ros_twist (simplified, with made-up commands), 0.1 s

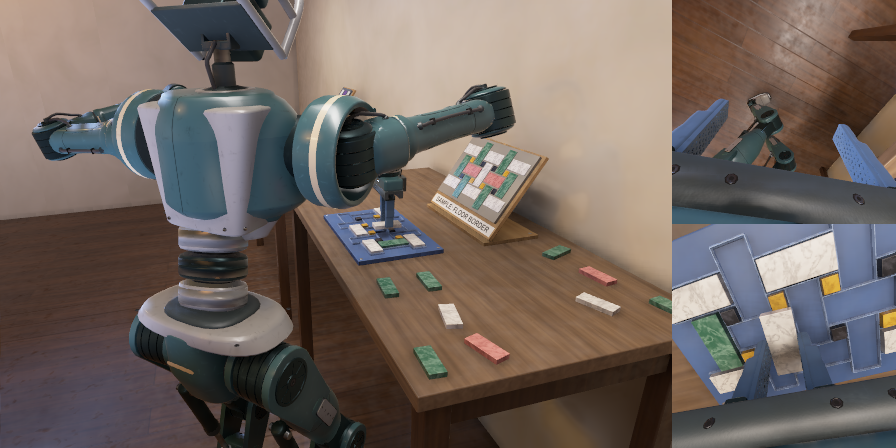R 439 -126 51, -1 0 -100, 76 65 -1, 29. L 293 411 152, 0 1 -100, 86 -50 0, 110. Base. Camera -614 -585 485, 81 47 -36, 49 -87 -3

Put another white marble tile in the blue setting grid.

right_twist: {linear: {x: 0.036, y: 0.070, z: -0.014}, angular: {x: 0.01, y: 0.00, z: 0.21}}
right_gripper: {position: 0.001}
left_twist: {linear: {x: 0.000, y: 0.000, z: 0.000}, angular: {x: 0.00, y: 0.00, z: 0.00}}
left_gripper: {position: 0.110}
cmd_vel: {linear: {x: 0.000, y: 0.000}, angular: {z: 0.00}}
